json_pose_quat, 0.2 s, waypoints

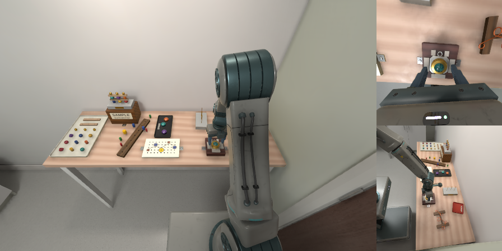R 501 1 63, 0 0 -100, 16 -99 0, 60. Head 0 46. Camera 4 150 695, 70 0 -72, 0 -100 0
{"arm": {"position": [0.501, 0.001, 0.063], "rotation": [0.002, 0.997, 0.080, -0.001], "gripper": 0.060}, "head": [-0.002, 0.798]}

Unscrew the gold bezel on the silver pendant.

{"arm": {"position": [0.501, 0.001, 0.049], "rotation": [0.003, 0.998, 0.065, 0.003]}, "head": [-0.003, 0.798]}
